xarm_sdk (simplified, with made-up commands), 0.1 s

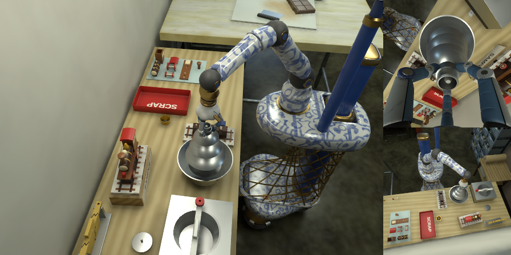R 458 343 307, 2 0 -100, 98 19 1, 38, tips 0 -26 145, 23 14 146, -24 14 146. Base. Camera 400 1153 1212, 10 -66 -74, -99 -14 -1
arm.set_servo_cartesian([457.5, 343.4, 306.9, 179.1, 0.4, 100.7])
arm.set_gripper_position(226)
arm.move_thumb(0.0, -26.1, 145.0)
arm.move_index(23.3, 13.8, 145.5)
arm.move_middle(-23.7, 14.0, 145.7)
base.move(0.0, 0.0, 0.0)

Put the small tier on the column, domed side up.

arm.set_servo_cartesian([457.9, 342.8, 305.5, 179.2, 0.6, 100.7])
arm.set_gripper_position(137)
arm.move_thumb(0.0, 0.9, 131.0)
arm.move_index(-12.5, -5.6, 120.6)
arm.move_middle(13.0, -5.4, 120.7)
base.move(0.0, -0.1, 0.0)
